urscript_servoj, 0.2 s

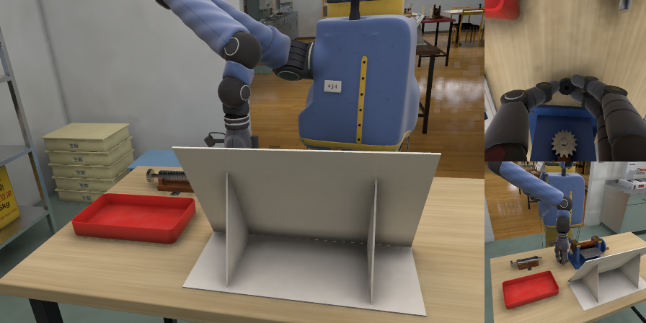R joints 126 26 -127 105 -62 25 -27, 764 -129 26, 0 1 -100, -98 -20 0, 19, tips 0 -22 176, 15 19 177, -15 21 177. Torso joints 448. Camera 1589 312 492, -82 -43 -38, -44 89 -7
servoj([2.1948, 0.4487, -2.2212, 1.8278, -1.0846, 0.4447, -0.4694])
rq_move(223)
set_thumb([0.000, -0.022, 0.176])
set_index([0.015, 0.019, 0.177])
set_middle([-0.015, 0.021, 0.177])
set_torso([0.448])

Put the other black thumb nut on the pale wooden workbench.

servoj([2.1891, 0.4497, -2.2222, 1.8284, -1.0822, 0.4376, -0.4691])
rq_move(248)
set_thumb([0.000, 0.000, 0.166])
set_index([0.015, 0.004, 0.171])
set_middle([-0.015, 0.003, 0.170])
